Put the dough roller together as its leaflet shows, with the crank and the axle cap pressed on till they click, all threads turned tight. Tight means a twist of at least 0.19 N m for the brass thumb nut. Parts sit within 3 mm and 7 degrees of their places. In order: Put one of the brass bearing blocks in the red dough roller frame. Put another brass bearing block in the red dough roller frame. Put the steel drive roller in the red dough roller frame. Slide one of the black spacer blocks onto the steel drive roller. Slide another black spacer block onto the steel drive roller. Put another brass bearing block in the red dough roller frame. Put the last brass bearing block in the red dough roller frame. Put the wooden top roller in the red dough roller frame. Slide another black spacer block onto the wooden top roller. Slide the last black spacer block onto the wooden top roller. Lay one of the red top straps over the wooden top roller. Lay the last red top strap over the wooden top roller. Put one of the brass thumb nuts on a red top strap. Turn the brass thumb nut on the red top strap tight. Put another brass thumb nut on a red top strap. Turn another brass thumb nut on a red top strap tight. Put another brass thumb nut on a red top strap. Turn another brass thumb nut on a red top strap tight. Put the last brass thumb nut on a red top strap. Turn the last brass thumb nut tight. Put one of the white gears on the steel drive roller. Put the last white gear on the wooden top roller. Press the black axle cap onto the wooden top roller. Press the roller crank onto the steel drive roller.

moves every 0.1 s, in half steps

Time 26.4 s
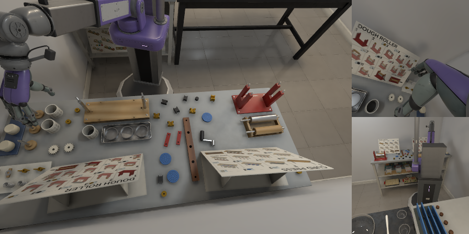C565 R393624309500600500484500401093t515490622i521603619m504605623r487605619l472601598e400584359

R500498502
R512502500500496500500t500504500i500497501m500496500r500496500l500498501
R529510496500492500500t500507500i500494502m500493500r500493500l500495503
R551518493498486500500t500510500i500491503m500490500r500490500l500493504
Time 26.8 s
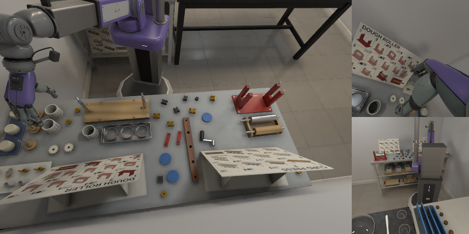C565 R398626308500600500488500401089t515496622i521599621m504600623r488600620l472598600e402585359

R570524491498480498500t500510500i500490503m500489500r500490500l500493503
R588532492500476498500t500511500i500490502m500489500r500490500l501493503
R606538492498472498500t500511500i500490501m500489500r500490500l501493503
R622540496498468498500t500509500i500489501m500490500r500489500l500494502
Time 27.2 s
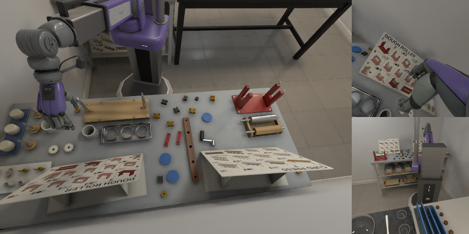C565 R417633306501600499507499400062t515509622i521586623m504585623r488586620l472589604e413591357

R627542501498466498500t500507500i500489500m500490500r500489500l500493502
R630544506496466497500t500506500i500490500m500495500r500490500l500492502
R632544510497466495500t500506500i500497500m500495500r500496500l500493502
R629544516497466495500t500506500i500499500m500495500r500497500l500493501
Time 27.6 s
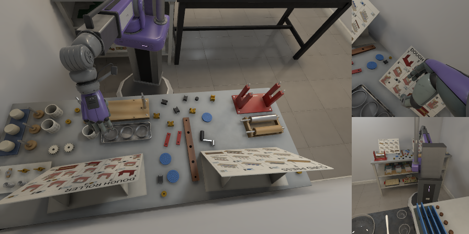C565 R445643306502600498530498405044t515517622i521576623m504577623r488576620l472580607e430600356

R628542522497466495500t500499500i500496500m500498500l500499500
R629542530497466495500t501514496i499488498m500494498l500498500
R629540534497466495500t500498500i500499500m500499500
R626540539497466495500t500500501
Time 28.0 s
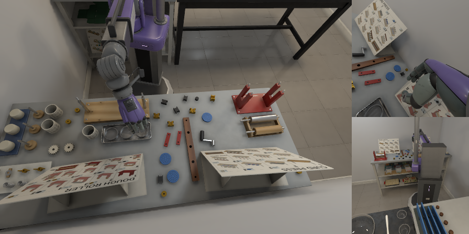C565 R472652311504600496552495415035t515522621i521571623m504573622r488575620l472577607e447609359

R623538543497468494500l501497501
R622540551497468494500
R620538555497468494500t500501500l500499500
R617538560495468493500l500502500
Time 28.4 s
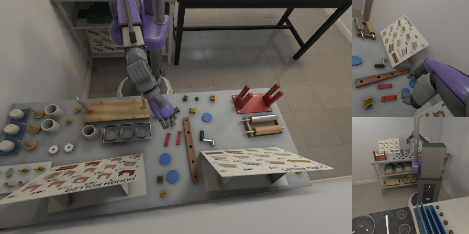C565 R498661321508600495570491429038t515521622i521574623m504574623r488575620l473575608e463617364

R616538564495468493500
R613538572497468494500l500501500
R609536575497470494500
R608536581497470494500
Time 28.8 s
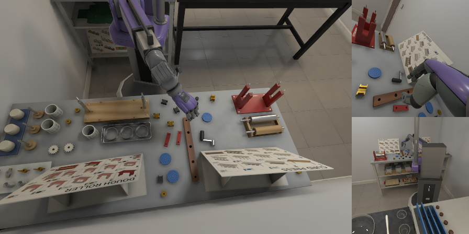C565 R523669335513599494584486447038t515521622i521574623m504574623r488575620l473576607e479625372

R604536585497470492500
R599534588497470492500
R594534594495470491500
R590534597495470491500
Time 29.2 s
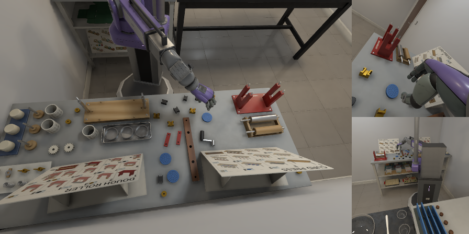C565 R544677354519598494592480467038t515521622i521574623m504574623r488575620l473576607e493633382

R584532598497472492500
R574530593499474494500
R561526585499478494500
R547520571499482494500
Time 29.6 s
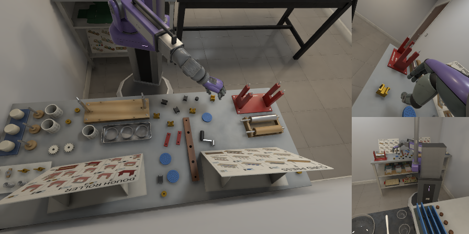C565 R559683372523597496596476484038t515521622i521574623m504574623r488575620l473576607e504640393

R535514557499486494500
R521508535
R510504517500496498500
hold
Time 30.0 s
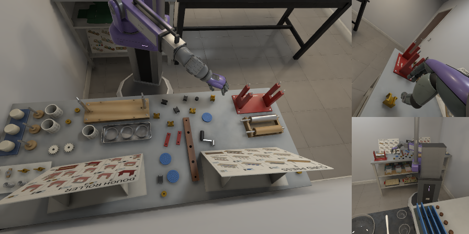C565 R564685378526597497596474489038t515521622i521574623m504574623r488575620l473576607e507643398

hold
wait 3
R496496501
hold
hold
